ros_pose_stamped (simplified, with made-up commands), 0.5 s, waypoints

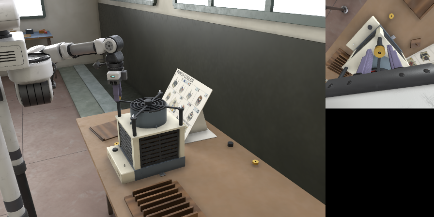R 555 134 290, 0 0 -100, 49 87 0, 35. Base. Camera 248 -990 725, 38 83 -40, 90 -43 -2
pose: {position: {x: 0.5551, y: 0.1336, z: 0.2903}, orientation: {x: -0.253, y: -0.967, z: 0.000, w: 0.001}}
gripper: {position: 0.0345}
base: {forward: 0.0000, left: 0.0000, turn_left: 0.000}

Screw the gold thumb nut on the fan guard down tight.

pose: {position: {x: 0.5549, y: 0.1343, z: 0.2902}, orientation: {x: 0.260, y: -0.966, z: 0.000, w: 0.000}}
base: {forward: 0.0002, left: 0.0002, turn_left: 0.000}
